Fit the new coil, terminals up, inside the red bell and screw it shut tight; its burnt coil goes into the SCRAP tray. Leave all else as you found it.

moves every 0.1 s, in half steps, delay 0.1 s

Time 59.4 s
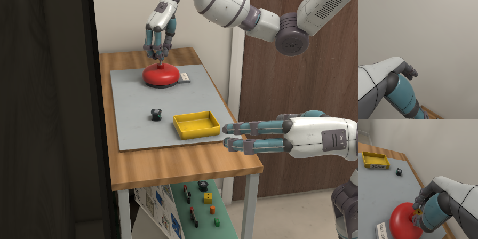C530 R486641600500600500437500422013t522540652i534573653m509576654e596638632 L536609430437533570577516562119t521513652i530370654m506370654e689650434

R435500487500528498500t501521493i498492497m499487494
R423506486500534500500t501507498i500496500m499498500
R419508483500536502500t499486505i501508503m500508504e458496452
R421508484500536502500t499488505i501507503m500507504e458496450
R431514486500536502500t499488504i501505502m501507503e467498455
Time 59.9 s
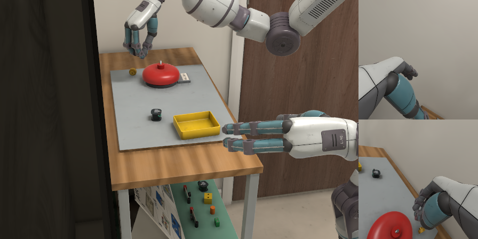C530 R469641597501600500420501440000t522553649i533569653m508567651e587636624 L535610430437533570577516562119t521513652i530370654m506370654e689650434

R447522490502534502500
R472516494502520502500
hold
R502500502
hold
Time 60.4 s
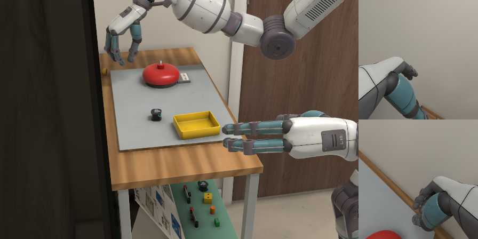C530 R458644595501600500409500459012t521542653i534574655m509574654e582636617 L535610430437533570577516562119t521513652i530370654m506370654e689650434

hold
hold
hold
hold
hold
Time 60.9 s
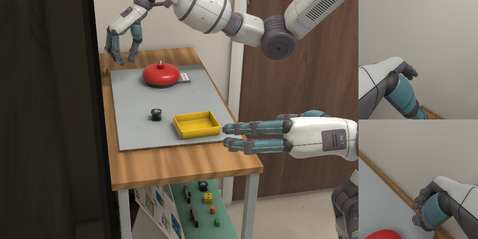C530 R458644595500600500409500459012t521542653i534574655m509574654e582636617 L536610430437533570577516562119t521513652i530370654m506370654e689650434

Rt500499501i500502501
Rt500489502i499515503m499494495
Rt499470503i495534503m498480473
Rt501458501i492544499m498481454
Rt501458497i493538495m500488453
Rt501472495i493522495m501500468
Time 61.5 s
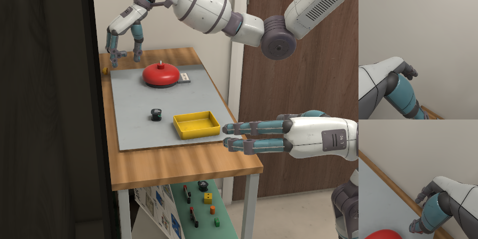C530 R458644595500600500409500459057t521507656i528614657m507553616e582636617 L536609430437533570577516562119t521513652i530370654m506370654e689650434

Ri495510497m501501485
hold
hold
R500500502498506502500t499508501i499497501m500500499
R500500506494512504500t499512502i499494502
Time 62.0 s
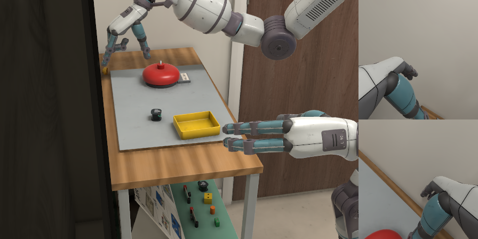C530 R458644595500600500409500459085t522487652i522630653m508554594e583637617 L536609430437533570577516562119t521513652i530370654m506370654e689650434

R499500508492520505500t500514501i500491502
R497498510489526509500t500512500i500489501
R497500510487528509500t500511500i500489500
R497502514487532511500t500510500i500490500
R497500512487532511500t500511500i500491500
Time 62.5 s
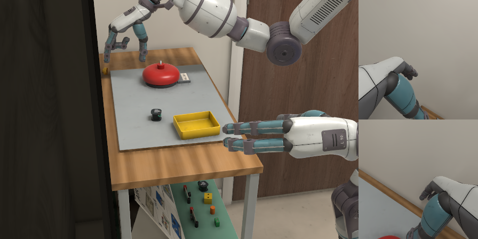C530 R457644597493599492403492477059t521505653i522615655m508554593e587641613 L536610430437533570577516562119t521513652i530370654m506370654e689650434

R499502512487532511500t500511500i500490500
R499500512487532511500t500511500i500490500
R499502510487532511500t500509500i500489500
R497502510487534511500t500506500i500489500
R497504510487534509500t500501500i500495500e525518466
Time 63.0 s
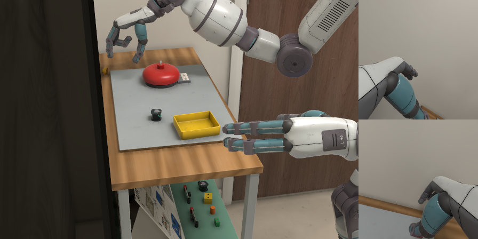C530 R456644600479596483402480509035t521521653i522600655m508554593e595647603 L536609430437533570577516562119t521513652i530370654m506370654e689650434

R497502510487532509500t500502500i500496500e525514488
R497502510487532511500i500495499e526512496
R499502510487532511500t501511498i502487498m500500497e527510494
R499502510487532511500t500501500i500499500m500501500e523510492
R497500510487532511500m500500501e519510489
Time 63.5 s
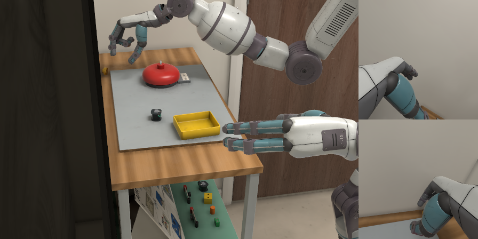C530 R455644603462590479414474544021t522529652i523586654m508554591e603651598 L536609430437533570577516562119t521513652i530370654m506370654e689650434

R497504508487534509500e517508485
R497502508487534511500e513506483
R497502508487532511500t500499500e512506481
R497504508487532509500e508506481
R495500508487532511500e502502480
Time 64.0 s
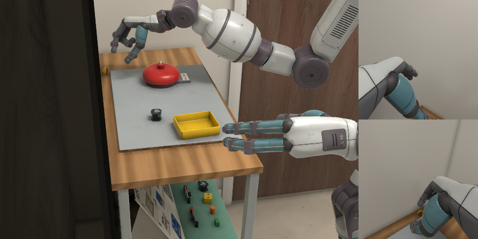C530 R453644605449584481432474568027t521525653i522591655m508554593e606653594 L536610430437533570577516562119t521513652i530370654m506370654e689650434

R495502508487532511500e502502480
R497508508487532509500e499502482
R495512512487534509500e495500484
R493516513487534511500e493498485
R491524513487532511500e493496489
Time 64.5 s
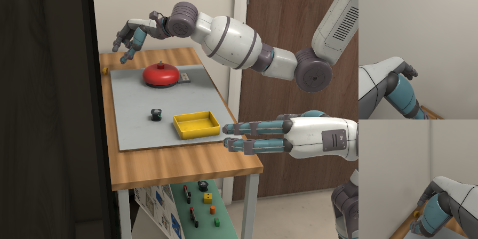C530 R452645608436576489459478588027t521525653i522591655m508554593e606653590 L536610430437533570577516562119t521513652i530370654m506370654e689650434

R491530513485532509500e489496493
R491530515485532509500e484494495
R491530515487532509500e482494499
R489528515487534511500e478492500
R491530515487534511500e476490502
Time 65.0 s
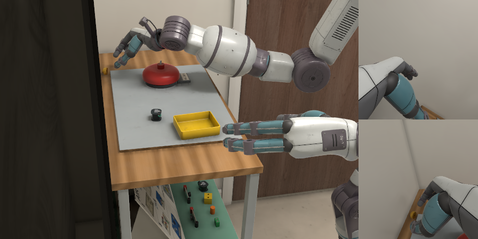C530 R449653613426567502492489599027t521525653i522591655m508554593e602652588 L536609430437533570577516562119t521513652i530370654m506370654e689650434

R491526511487530509500e475488506
R491522511489526507500e475488510
R493516509492518505500e479490512
R496512506494512504500e485494511
Re492496505
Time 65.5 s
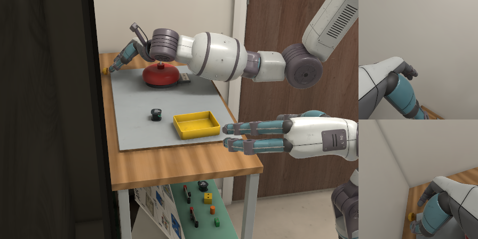C530 R447658617422562513515499599027t521525653i522591655m508554593e597650590 L536610430437533570577516562119t521513652i530370654m506370654e689650434

hold
hold
hold
R496506504t500502500i500498500e497498514
R489510507500498500500t500505500i500495500e494494526
